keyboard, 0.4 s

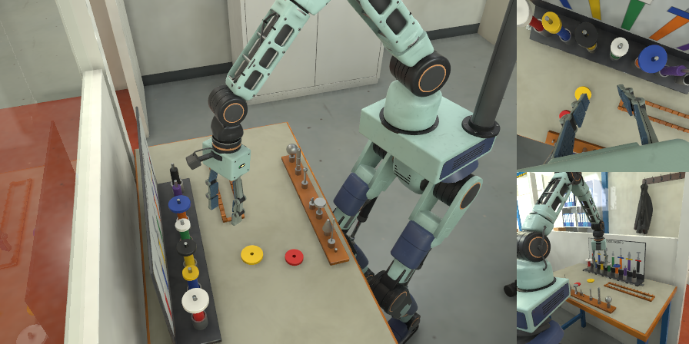R -114 819 780, -10 99 -10, -74 -1 67, 67. Base. Camera 946, -3 67 74, 100 4 0

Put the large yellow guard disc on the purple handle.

> d51 f53 s36
